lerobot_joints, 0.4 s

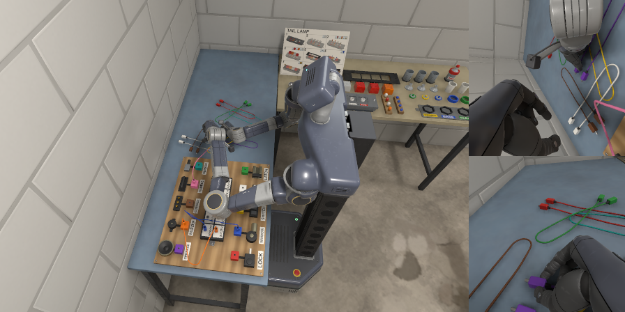R joints 83 34 -110 98 -23 -84 147, 474 -369 13, 66 -11 -74, -16 -99 0, 3, tips 16 33 124, 16 57 125, 6 44 68, -9 40 60, -21 40 55. L joints 6 72 -80 86 59 -49 -37, 501 -169 192, 60 -15 -79, 24 97 0, 13, tips 15 -27 124, 15 -67 126, 6 -44 74, -10 -40 66, -22 -39 60. Torso joints 649. Base. Camera 241 778 1289, 7 -61 -79, -99 -12 0
{"right_j1.pos": 82.9, "right_j2.pos": 33.6, "right_j3.pos": -110.0, "right_j4.pos": 98.0, "right_j5.pos": -22.5, "right_j6.pos": -84.3, "right_j7.pos": 147.2, "right_grip.pos": 3, "right_thumb_x.pos": 15.9, "right_thumb_y.pos": 32.8, "right_thumb_z.pos": 123.7, "right_index_x.pos": 16.4, "right_index_y.pos": 57.5, "right_index_z.pos": 125.2, "right_middle_x.pos": 6.2, "right_middle_y.pos": 43.7, "right_middle_z.pos": 68.0, "right_ring_x.pos": -9.4, "right_ring_y.pos": 40.3, "right_ring_z.pos": 60.0, "right_little_x.pos": -20.6, "right_little_y.pos": 40.4, "right_little_z.pos": 54.5, "left_j1.pos": 6.4, "left_j2.pos": 72.4, "left_j3.pos": -79.6, "left_j4.pos": 85.7, "left_j5.pos": 59.1, "left_j6.pos": -48.8, "left_j7.pos": -37.0, "left_grip.pos": 14, "left_thumb_x.pos": 14.6, "left_thumb_y.pos": -27.1, "left_thumb_z.pos": 124.4, "left_index_x.pos": 15.4, "left_index_y.pos": -66.6, "left_index_z.pos": 125.6, "left_middle_x.pos": 6.1, "left_middle_y.pos": -44.0, "left_middle_z.pos": 73.9, "left_ring_x.pos": -9.8, "left_ring_y.pos": -40.4, "left_ring_z.pos": 66.1, "left_little_x.pos": -21.5, "left_little_y.pos": -38.7, "left_little_z.pos": 59.6, "t1.pos": 648.6, "forward.pos": 0.0, "left.pos": 0.0, "turn_left.pos": 0.0}

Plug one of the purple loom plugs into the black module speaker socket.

{"right_j1.pos": 82.8, "right_j2.pos": 34.0, "right_j3.pos": -108.7, "right_j4.pos": 100.6, "right_j5.pos": -21.8, "right_j6.pos": -85.9, "right_j7.pos": 145.2, "right_grip.pos": 0, "right_thumb_x.pos": 15.9, "right_thumb_y.pos": 39.4, "right_thumb_z.pos": 121.7, "right_index_x.pos": 17.2, "right_index_y.pos": 50.8, "right_index_z.pos": 123.0, "right_middle_x.pos": 6.3, "right_middle_y.pos": 43.8, "right_middle_z.pos": 63.6, "right_ring_x.pos": -10.4, "right_ring_y.pos": 40.8, "right_ring_z.pos": 57.3, "right_little_x.pos": -21.0, "right_little_y.pos": 41.3, "right_little_z.pos": 51.6, "left_j1.pos": 6.4, "left_j2.pos": 72.4, "left_j3.pos": -79.6, "left_j4.pos": 85.8, "left_j5.pos": 59.1, "left_j6.pos": -48.8, "left_j7.pos": -37.0, "left_grip.pos": 20, "left_thumb_x.pos": 15.5, "left_thumb_y.pos": -23.1, "left_thumb_z.pos": 124.4, "left_index_x.pos": 15.4, "left_index_y.pos": -70.6, "left_index_z.pos": 125.6, "left_middle_x.pos": 6.1, "left_middle_y.pos": -44.1, "left_middle_z.pos": 74.1, "left_ring_x.pos": -9.9, "left_ring_y.pos": -40.2, "left_ring_z.pos": 65.3, "left_little_x.pos": -21.3, "left_little_y.pos": -38.6, "left_little_z.pos": 59.6, "t1.pos": 648.6, "forward.pos": 0.0, "left.pos": -0.1, "turn_left.pos": 0.0}
